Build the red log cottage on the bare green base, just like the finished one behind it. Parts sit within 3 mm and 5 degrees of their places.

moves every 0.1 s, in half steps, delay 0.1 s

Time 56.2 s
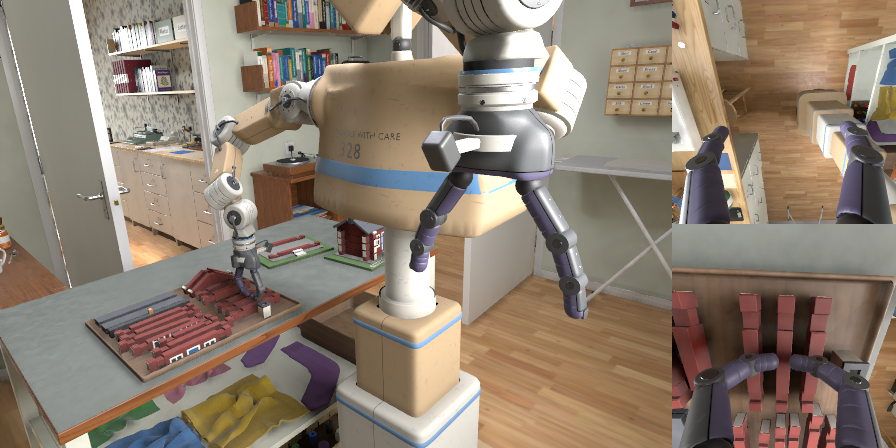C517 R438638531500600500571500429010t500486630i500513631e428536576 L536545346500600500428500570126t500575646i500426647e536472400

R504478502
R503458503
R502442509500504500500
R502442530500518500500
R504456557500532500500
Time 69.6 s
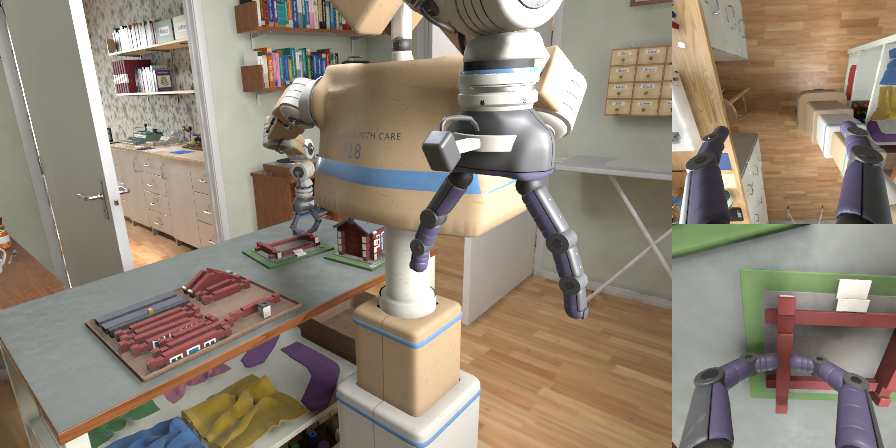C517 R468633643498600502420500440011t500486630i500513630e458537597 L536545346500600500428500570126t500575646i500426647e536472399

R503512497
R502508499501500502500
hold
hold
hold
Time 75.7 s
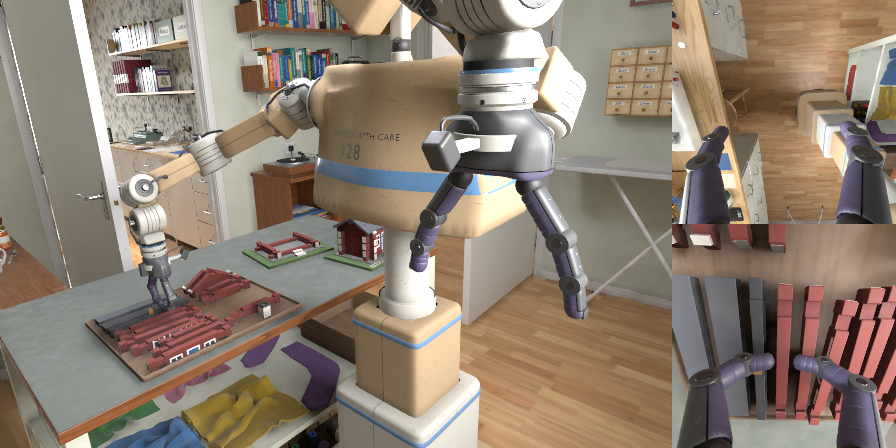C517 R387634514500600500571500429019t500482630i500517630e419543551 L536545346500600500428500570126t500575646i500426647e536472400

Rt500506498i500491497
Rt500497502i500502502
Rt500501500i500496499
Rt500498502i500504503
hold
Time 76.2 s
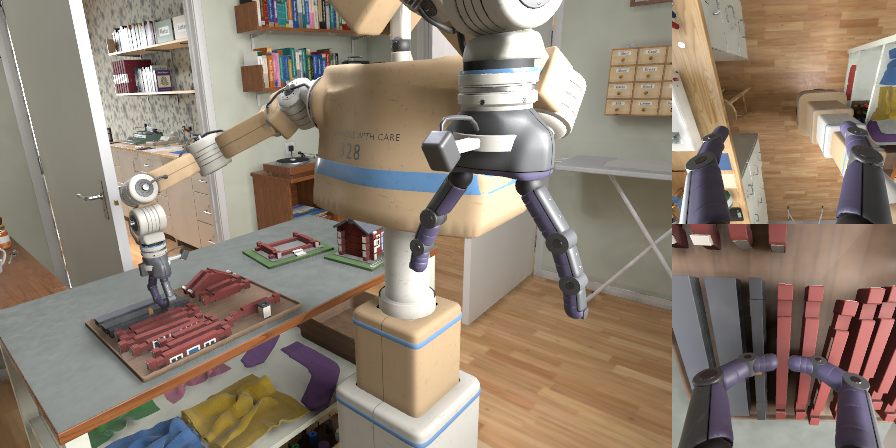C517 R387634514500600500571500429009t500486629i500511628e419543551 L536545346500600500428500570126t500575646i500426647e536472400

hold
R503500500
R502504499498498501500
R503512500
R501516502
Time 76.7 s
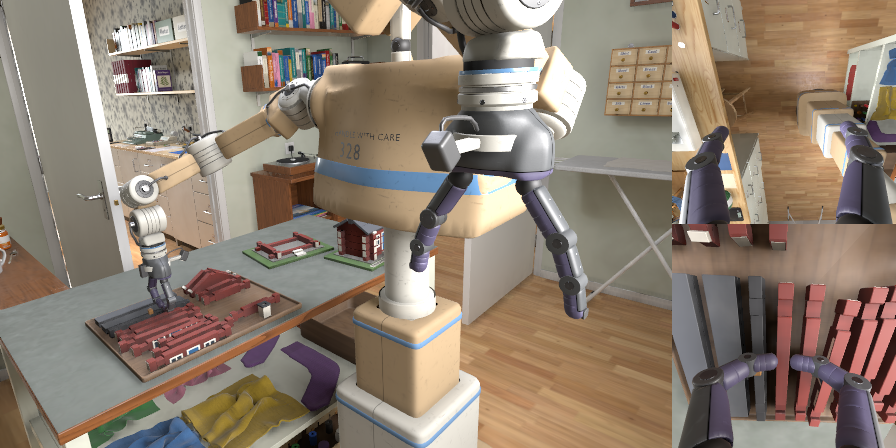C517 R387635514500600500571500430013t500485630i500514631e419544550 L536545346500600500428500570126t500575646i500426647e536472400

R503514500
R503508500
R503502500
hold
hold
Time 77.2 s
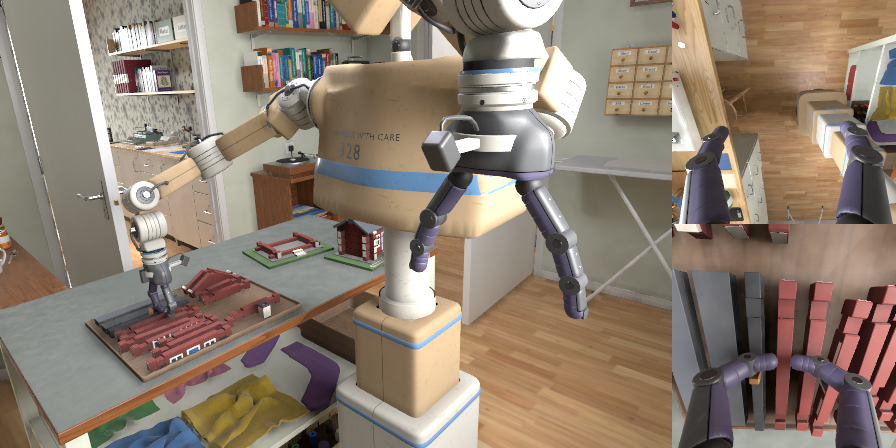C517 R387639514500600500571500430013t500485630i500514631e419545549 L536545346500600500428500570126t500575646i500426647e536472400

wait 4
R504494502
hold
hold
hold
Rt500506500i500495500
hold
R504498499i500495500
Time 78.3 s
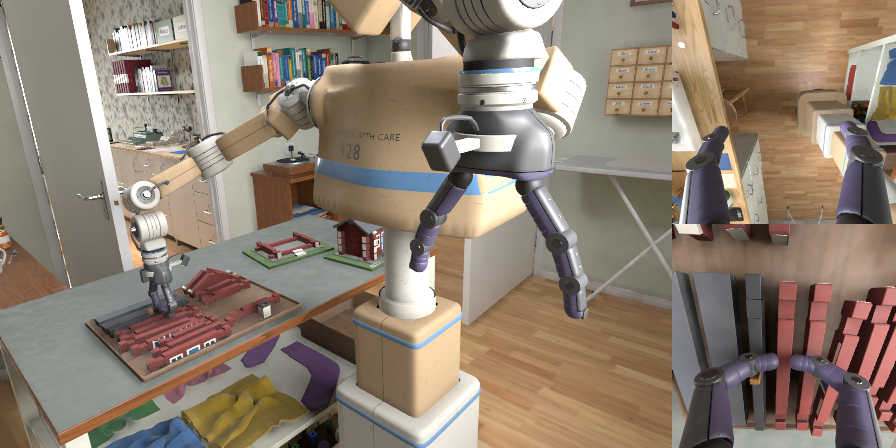C517 R387638514500600500571500430010t500487630i500514631e419545550 L536545346500600500428500570126t500575646i500426647e536472400

Rt500503497i500494496
Rt500506495i500489493
R503498500t500509493i500485490
hold
Rt500510494i500485491
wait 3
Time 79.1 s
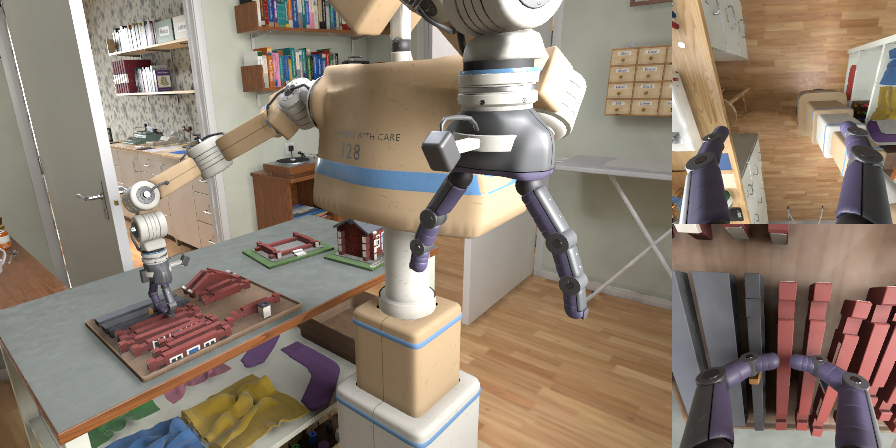C517 R387638514500600500571500430010t500487631i500513631e419545549 L536545346500600500428500570126t500575646i500426647e536472400

hold
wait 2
R503490500
R503478500
R504456502
R505438506
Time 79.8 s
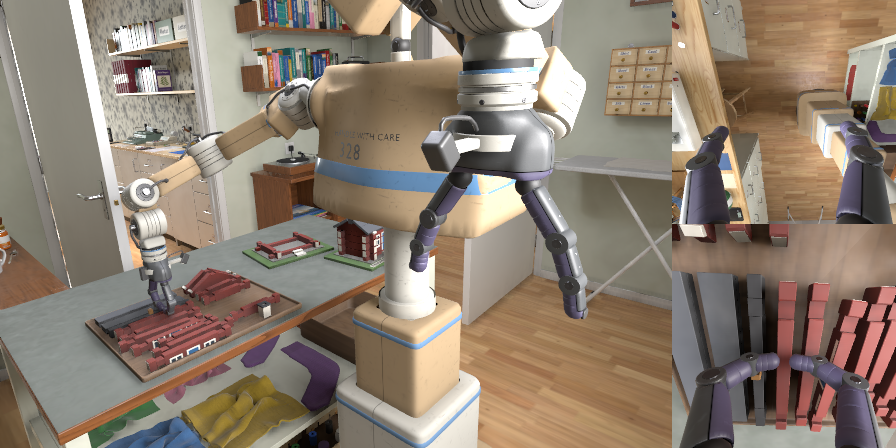C517 R387636514500600500571500430010t500487631i500513631e419545550 L536545346500600500428500570126t500575646i500426647e536472400

R512436521
R523444540500502500500
R536462571
R544476593500504500500
R551484604
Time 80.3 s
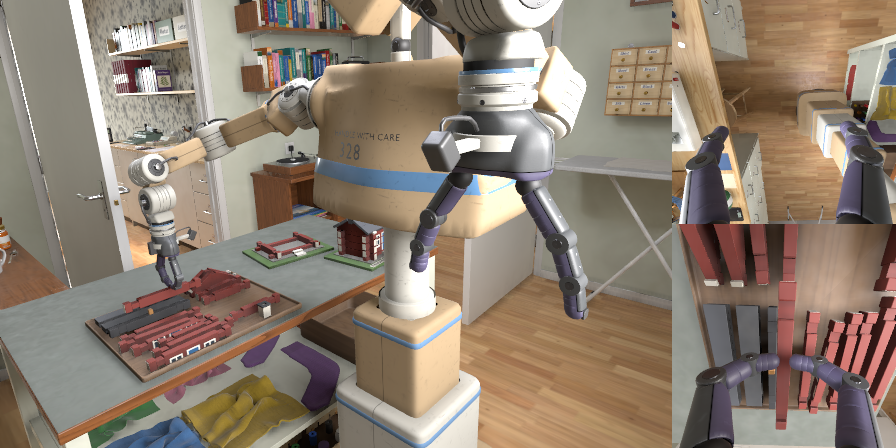C517 R392623525499600500571500429010t500487631i500513631e420536562 L536545346500600500428500570126t500575646i500426647e536472400

R553486607500504500500
R552488605
R552488605499504498500
R551490604e529412531
R553492607499504498500
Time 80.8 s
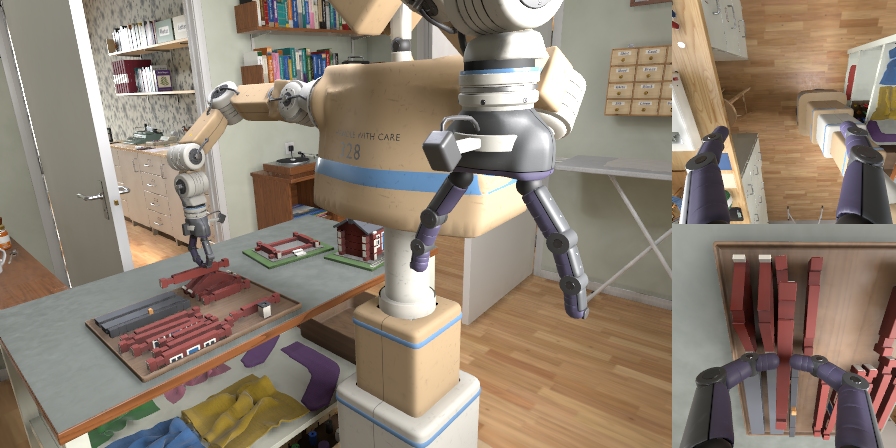C517 R405621552499600500568500427010t500487631i500513631e428513581 L536545346500600500428500570126t500575646i500426647e536472400

R552494605
R552494608500502500500
R549494605500504500500
R550496607
R552498605500504500500
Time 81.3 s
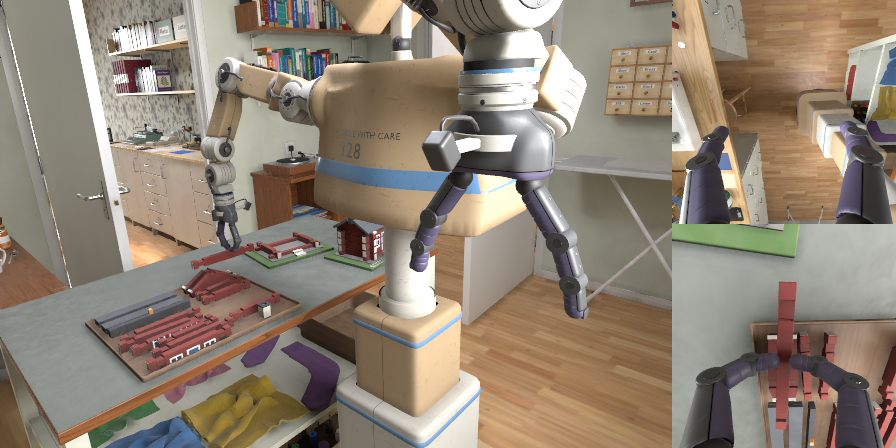C517 R418620580500600500566500425010t500487631i500513631e435497585 L536545346500600500428500570126t500575646i500426647e536472399

R552498605
R552500608501504502500
R552504608
R552506605500504500500
R551506604500504500500
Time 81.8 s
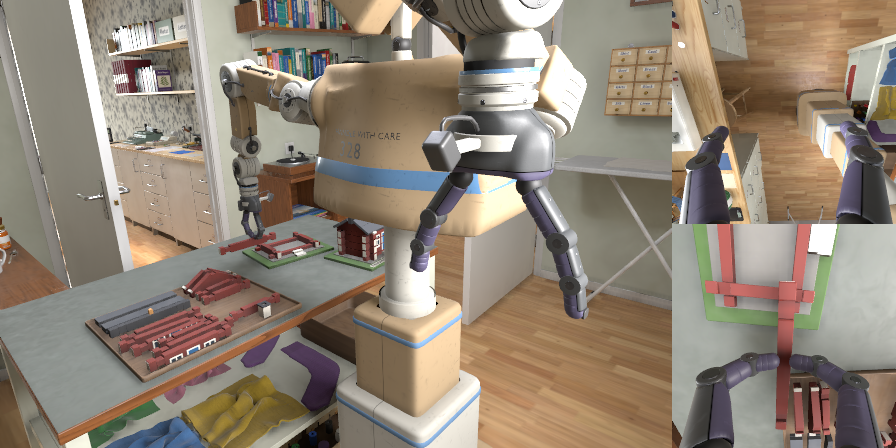C517 R430621607500600500564500423010t500487631i500513631e437497587 L536545346500600500428500570126t500575646i500426647e536472399

R550506607501504502500
R546504605503504503500
R540502591
R538502573500500500500
R542504562499502498500
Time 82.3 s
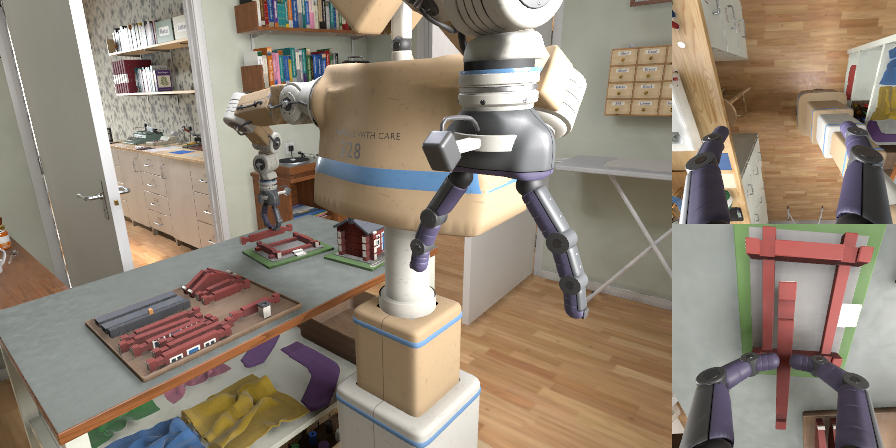C517 R441623633500600501562501422010t500487631i500513631e435521587 L536545347500600500428500570126t500575646i500426647e536472399

R533504545
R523502528500502503500
R511504519500502503500
R508504519
R515514511498500501500e557508528
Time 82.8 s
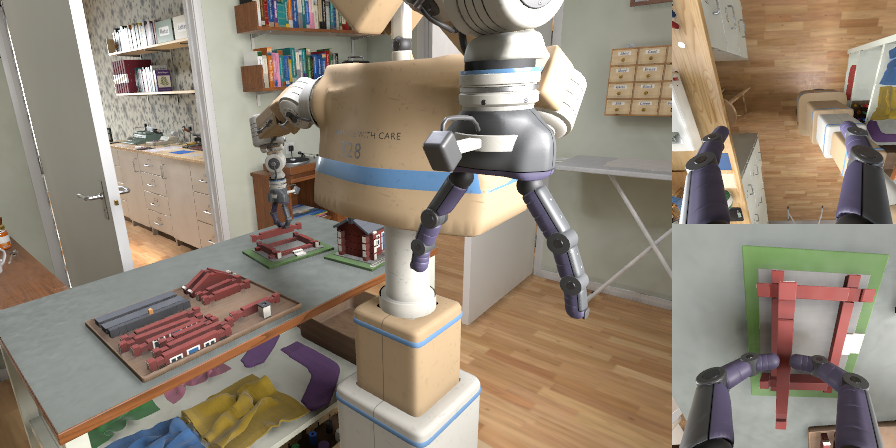C517 R447625643501600500561499421010t500487631i500513631e450534594 L536545346500600500428500570126t500575646i500426647e536472399

R515516508498500501500e566508526
R508500522503500503500e563502522
R503494526e536496512
R500500513e504496502
Re494500500
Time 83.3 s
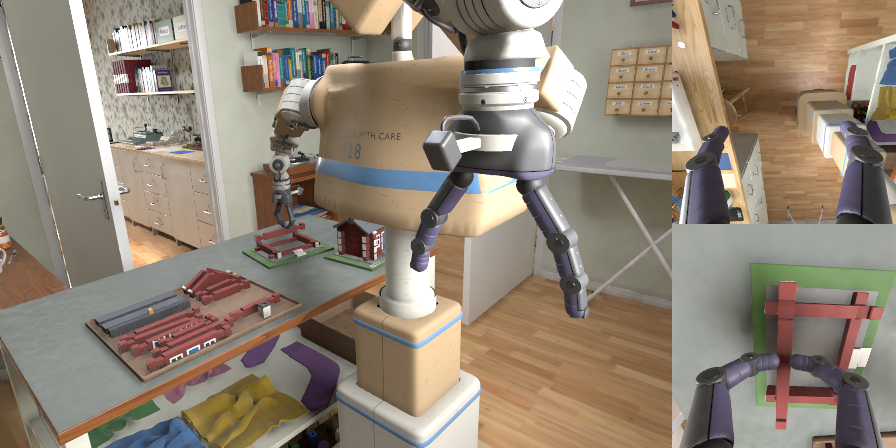C517 R449627647500600500561500421010t500487631i500513631e464535600 L537545347500600500428500570126t500575646i500426647e536472399

hold
hold
hold
hold
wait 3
R503496497
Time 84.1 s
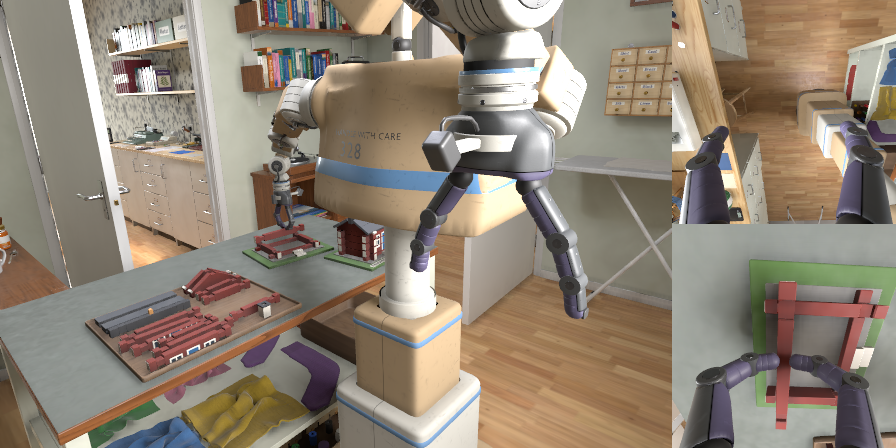C517 R449628647500600500561500421010t500487631i500513631e463535600 L536545346500600500428500570126t500575646i500426647e536472399

R502498496
R502498496
hold
hold
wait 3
R504500499
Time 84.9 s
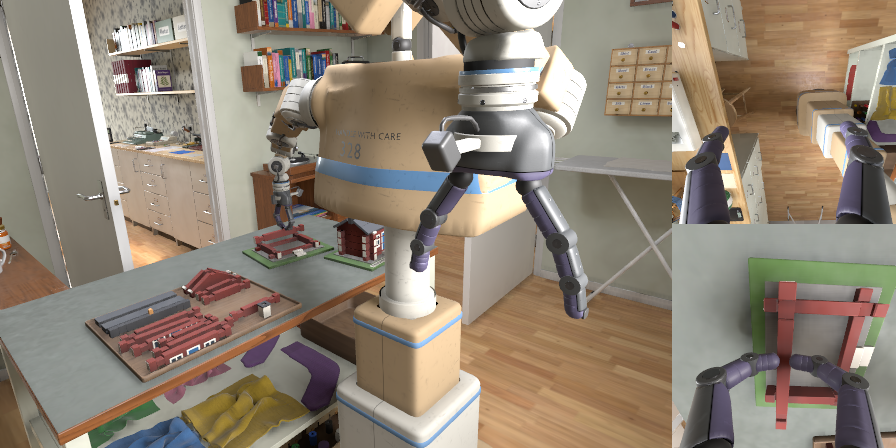C517 R448628647500600500561500421010t500487631i500513631e462535600 L536545346500600500428500570126t500575646i500426647e536472399

R504504502498502501500e525512502
R504510502e531518503
R505512503e523518499
R503512500
R502506499
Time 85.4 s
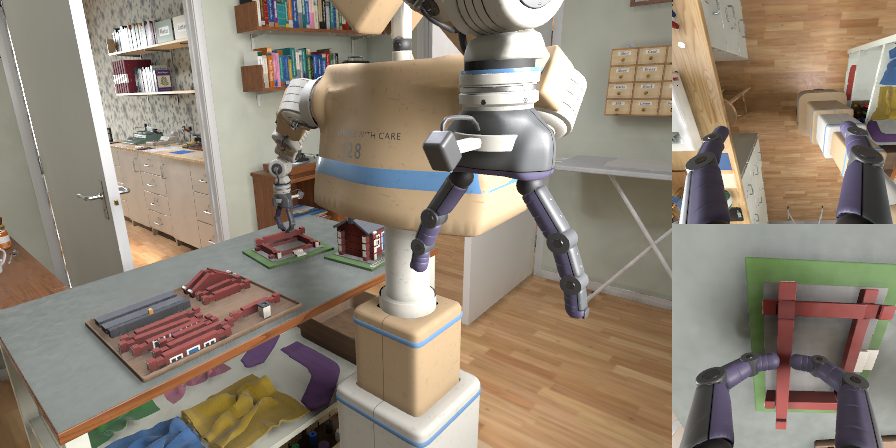C517 R449631647499600499560500420010t500487631i500513631e467538600 L537545347500600500428500570126t500575646i500426647e536472399

R502502499
hold
hold
hold
R502500499t500505496i500492496
R502502499t500500501i500499500
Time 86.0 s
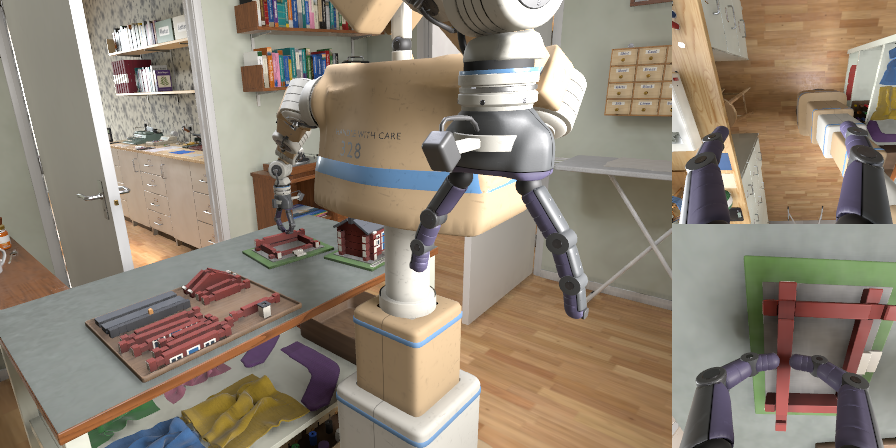C517 R449632647499600499560500420010t500487631i500513631e467539600 L536545346500600500428500570126t500575646i500426647e536472399

Rt500498500i500502500
Rt500495500i500505500
Ri500504500
R504498499
Rt500500499i500500499
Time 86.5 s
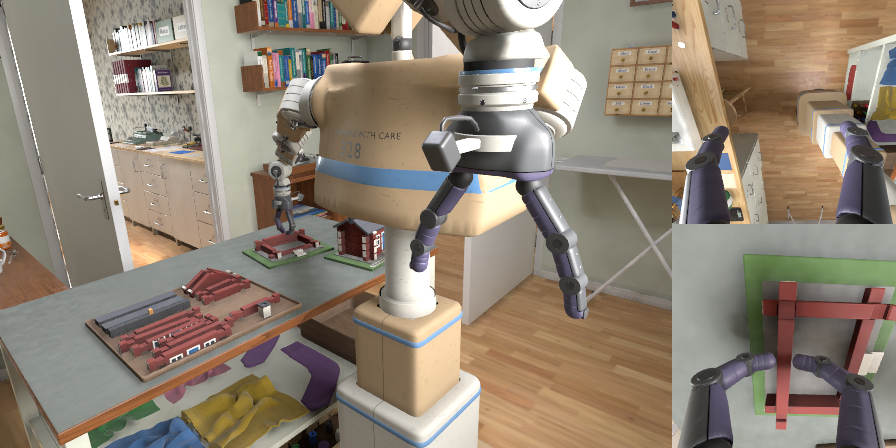C517 R449632647499600499560500420018t500482631i500517631e467539600 L536545346500600500428500570126t500575646i500426647e536472399

hold
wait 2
R502490499i500499500
R500484497t500503499i500496498
R499486490501500502500t500501500i500499500
R498492476498500501500t500503499i500495498
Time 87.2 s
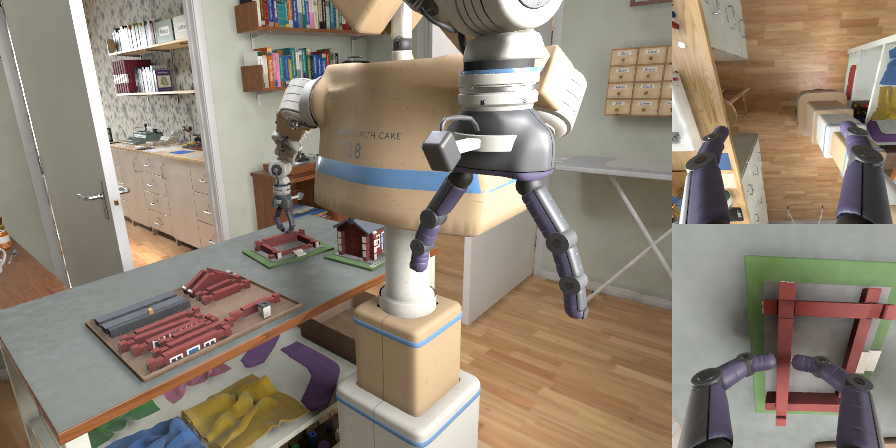C517 R449631647499600500560500420014t500484630i500515630e467538600 L536545346500600500428500570126t500575646i500426647e536472399

R499496464496500498500t500499501i500501501e445498484
R495486475499500498500t500502499i500497499e428494474
R491478484503500500500t500500501i500502501e422492472
R488478479e423482468
R484488456e417464460
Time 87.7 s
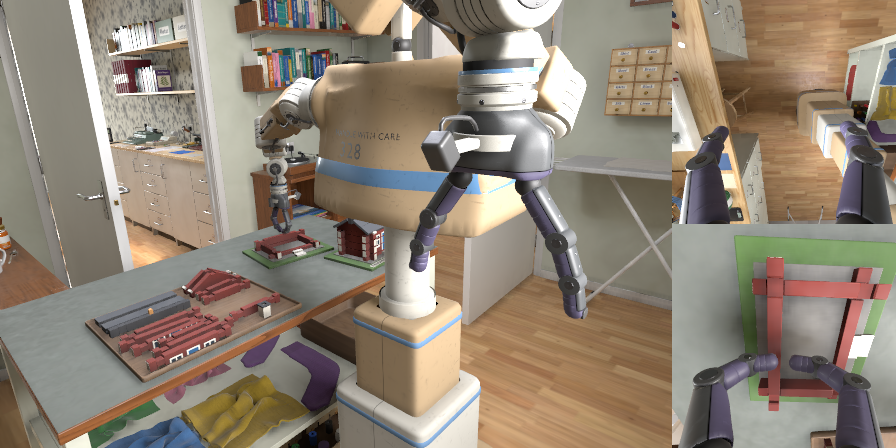C517 R446629641498600500560501420012t500485630i500513630e452536595 L536545346500600500428500570126t500575646i500426647e536472399

R482492435502498499500e415436464
R479496416e430408470
R476498400499500498500e458394481
R470500387497500497500e476402484
R466498388497498497500
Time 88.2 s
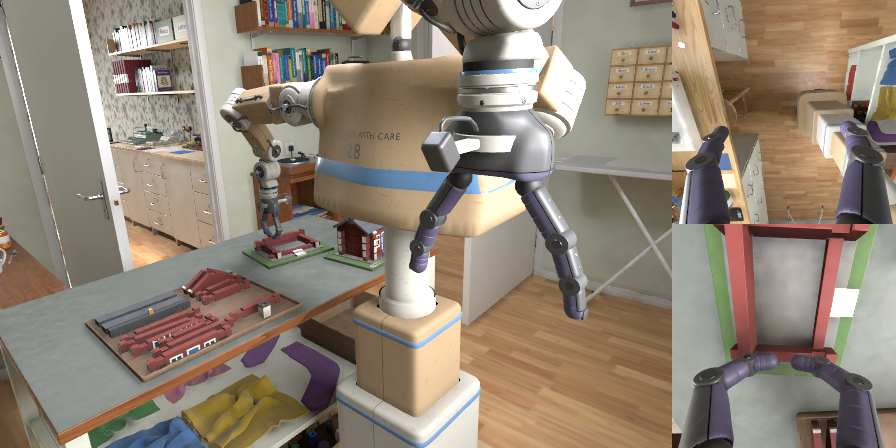C517 R439628622498600500560502420013t500485630i500515630e435518587 L536545346500600500428500570126t500575646i500426647e536472399

R464498392
R464498392499498498500
R464496392
R466496395
R465498393499498498500
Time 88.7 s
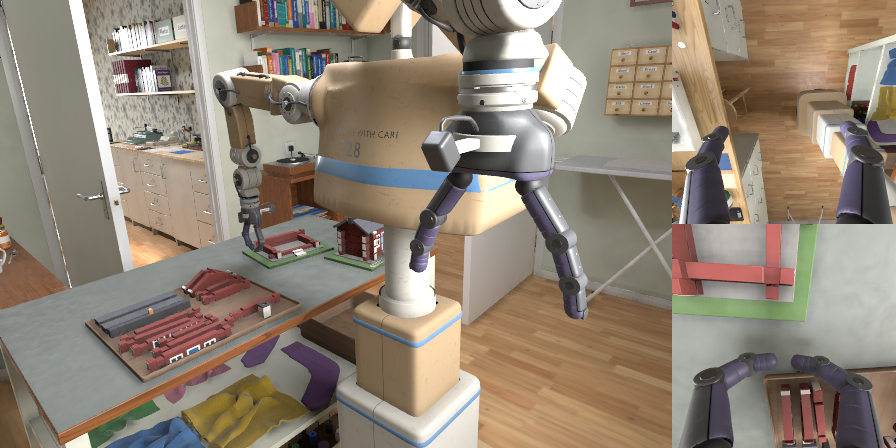C517 R429628593499600500562501421013t500485630i500515630e432503584 L536545346500600500428500570126t500575646i500426647e535472399

R465498396
R465498393
R465498393
R466498398502498499500
R465498396
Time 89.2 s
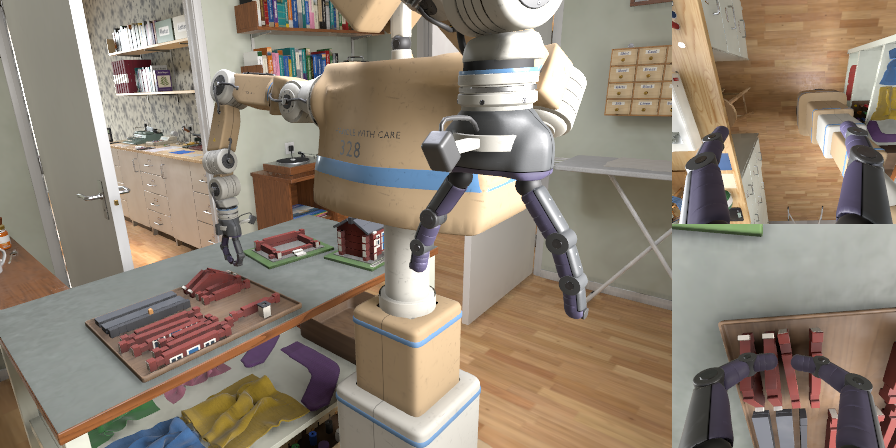C517 R419628565499600499563500422013t500485630i500515630e431504583 L536545346500600500428500570126t500575646i500426647e535472400

R465498393
R465500396
R465502393500498500500
R465504396
R466506398
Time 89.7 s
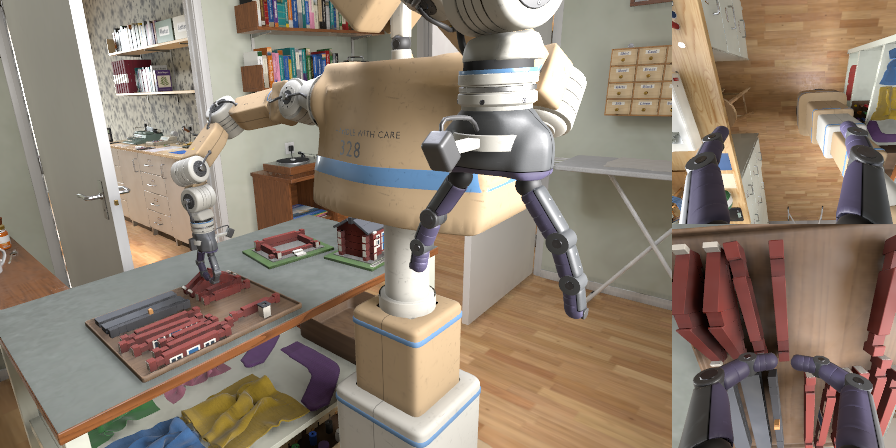C517 R409629537500600499564500423013t500485630i500515630e427523578 L536545346500600500428500570126t500575646i500426647e535472400

R466506395e470576418
R465504393502498499500
R465504393e469544395
R470506402501498502500e473524397
R471508412e479514403
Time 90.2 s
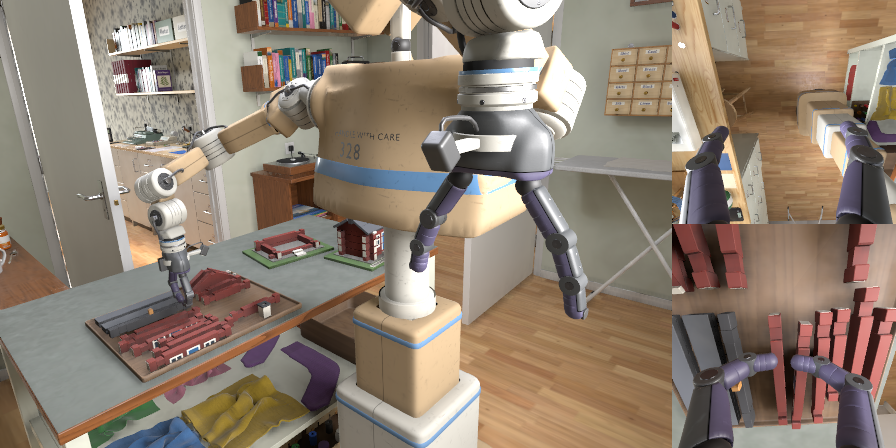C517 R399631510501600500564499423013t500485630i500515630e420541557 L536545346500600500428500570126t500575646i500426647e536472400

R480508439
R489508465
R497506487
hold
hold
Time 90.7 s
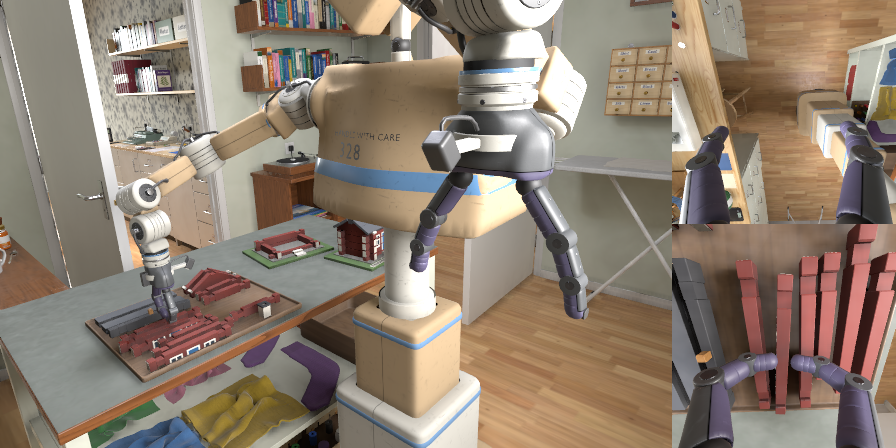C517 R395634498500600500565500424013t500485630i500515630e417543542 L536545346500600500428500570126t500575646i500426647e536472400

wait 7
R504496502
hold
hold
hold
hold
hold
hold
R503500500
R501504502
R501512502
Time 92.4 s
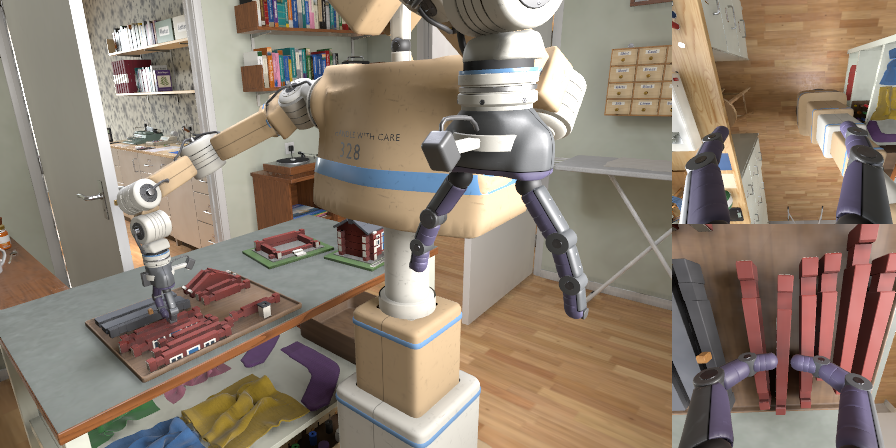C517 R395634498500600500565500424013t500485630i500515630e417543542 L536545346500600500428500570126t500575646i500426647e536472400

R501518502
R503516500
R503508500
hold
hold
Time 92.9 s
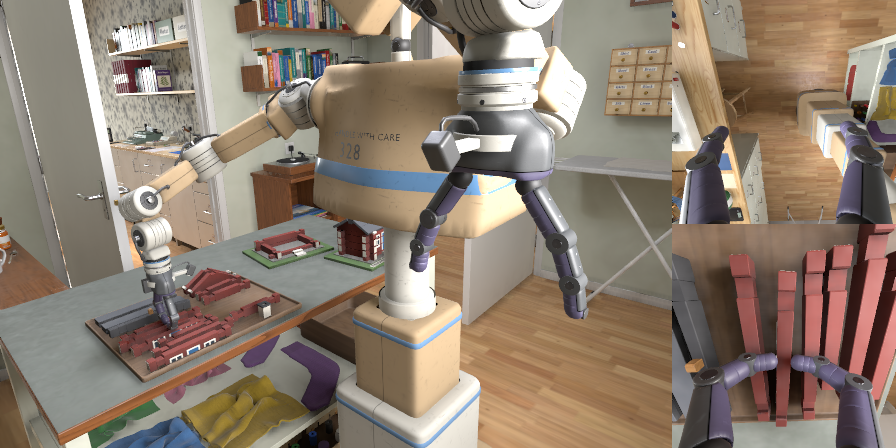C517 R395638498500600500565500424013t500485630i500515630e418545541 L536545346500600500428500570126t500575646i500426647e536472400

hold
Rt500505500i500495501
hold
Rt500505500i500495500
Rt500502497i500496497
Rt500503497i500494496
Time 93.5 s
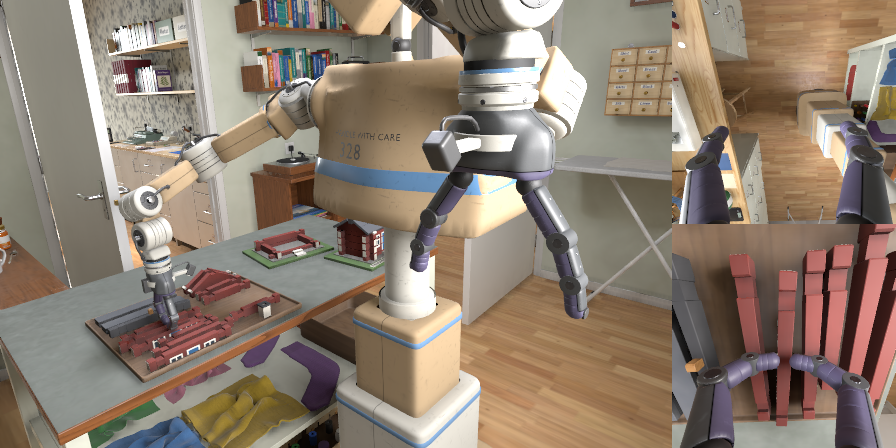C517 R395638499500600500565500424010t500487632i500514632e418545541 L536545346500600500428500570126t500575646i500426647e536472400

hold
Rt500505497i500493496
Ri500492496
hold
Rt500507497i500490495
hold
Rt500508496i500489494
Rt500508495i500487493
hold
Rt500509495i500486492
Rt500509494i500485491
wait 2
R503500500t500507495i500488493
Rt500506497i500490495
Rt500504497i500492496
Rt500504498i500494497
Rt500503498i500495497
Rt500503499i500496498
Rt500502499
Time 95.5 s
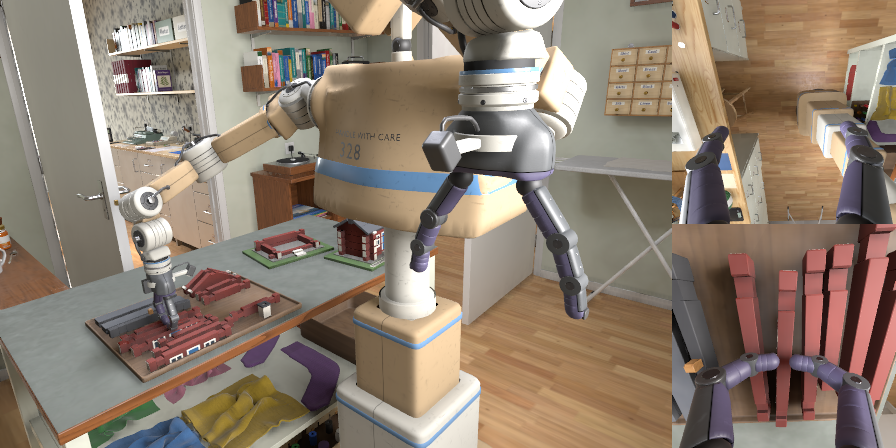C517 R395639498500600500565500424010t500487630i500514631e418545540 L536545346500600500428500570126t500575646i500426647e536472400

hold
hold
Rt500505498i500491496
Rt500509496i500487493
Rt500510494i500484491
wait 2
R504492502
R504482502
R503460500
R503440503498502501500
R510436515498512501500e488458526
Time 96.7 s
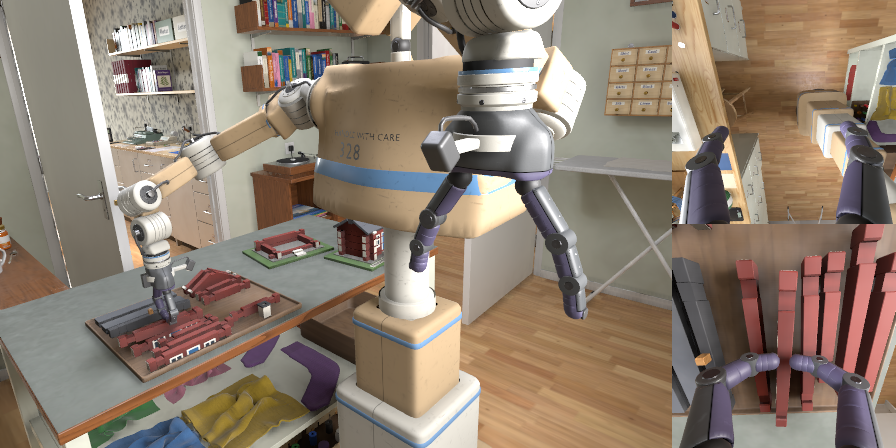C517 R395633499500600500565500424010t500487631i500514631e417544542 L536545346500600500428500570126t500575646i500426647e536472400

R520444536500524500500e489450540
R533460561502544499500e499452561
R545476585500562497500e512462579
R551486595499570498500
R554488598499574498500
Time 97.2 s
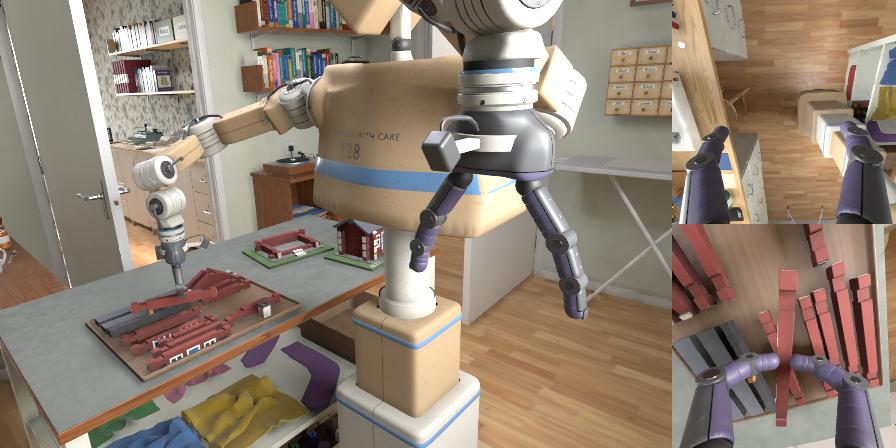C517 R402623513499600500533500406010t500487631i500513631e417533556 L536545346500600500428500570126t500575646i500426647e536472400

R553486597500574497500
R550486597500574497500
R550488597500574500500
R551490598500574500500
R554492601500574500500
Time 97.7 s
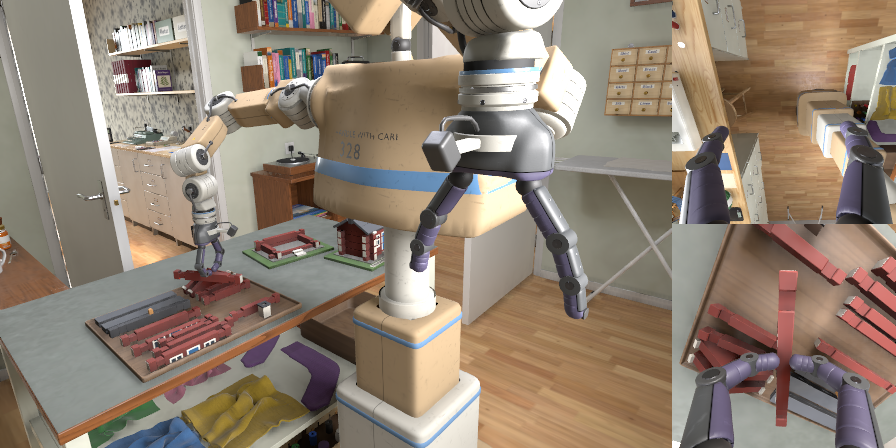C517 R415621539499600500467500406010t500487631i500513631e426520578 L536545346500600500428500570126t500575646i500426647e536472400

R552494600499574498500
R552496600499576498500
R552500600500574500500
R552502600500574500500
R551502598500574500500
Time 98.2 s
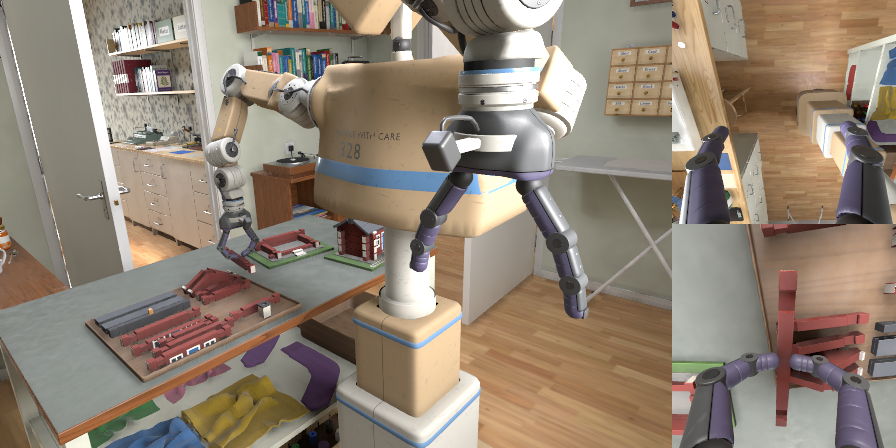C517 R428621564500600500416500446010t500487631i500513631e437502588 L536545346500600500428500570126t500575646i500426647e536472399

R550502599500574500500e528474515
R551502598500572500500e530484517
R553502597498572501500
R554502601500574500500
R552502600500574500500
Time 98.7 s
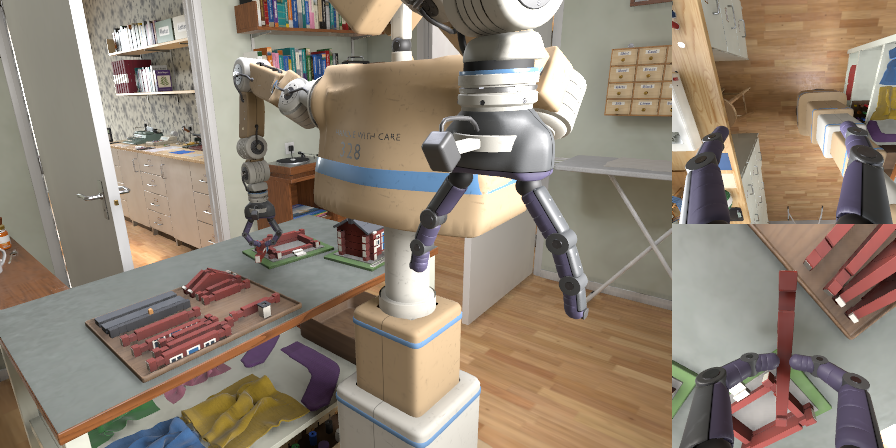C517 R441622591500600500401500511010t500487631i500513631e444496592 L536545346500600500428500570126t500575646i500426647e536472399

R550502594500572500500
R544502580500562500500e528514521
R534500568501548502500e551510530
R529500562503542500500e602510547
R531506555502540499500e628524549
